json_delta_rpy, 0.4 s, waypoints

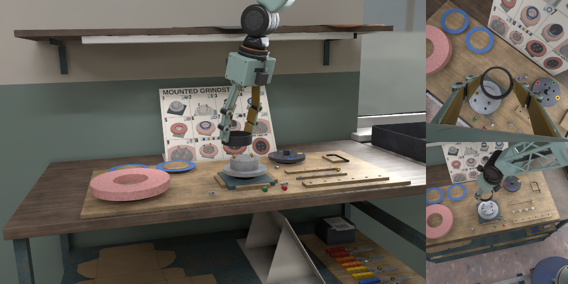R 656 512 150, 25 14 -96, 48 -88 0, 94. Base. Camera -508 852 381, 95 -21 -21, -23 -97 -3

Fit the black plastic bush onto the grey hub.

{"arm": {"position": {"x": -73.4, "y": -1.8, "z": -11.8}, "rotation": {"roll": -0.6, "pitch": 1.4, "yaw": 0.1}, "grip": 0.48}, "base": {"forward": -0.2, "left": 0.0, "turn_left": 0.0}}
